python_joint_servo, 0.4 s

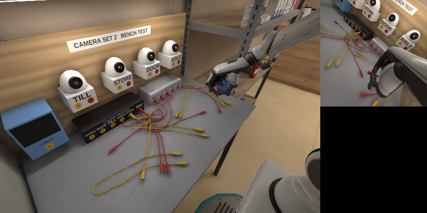R joints 48 7 118 33 64 -114, 480 -240 923, 2 9 -100, 94 35 6, 0, tips 25 52 154, 26 78 156, 9 64 89, -15 61 79, -31 59 72. Torso joints 438. Base. Camera 240 401 1344, 55 -55 -63, -71 -71 0
arm.servo_j([0.839, 0.123, 2.052, 0.569, 1.114, -1.993])
arm.gripper.move(0.000)
arm.move_thumb(0.025, 0.052, 0.154)
arm.move_index(0.026, 0.078, 0.156)
arm.move_middle(0.009, 0.064, 0.089)
arm.move_ring(-0.015, 0.061, 0.079)
arm.move_little(-0.031, 0.059, 0.072)
torso.move(0.438)
base.move(0.000, 0.000, 0.000)

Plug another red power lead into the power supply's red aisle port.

arm.servo_j([0.811, 0.027, 2.152, 0.815, 0.888, -1.817])
arm.move_thumb(0.029, 0.077, 0.140)
arm.move_index(0.031, 0.055, 0.141)
arm.move_middle(0.009, 0.064, 0.088)
arm.move_ring(-0.015, 0.062, 0.079)
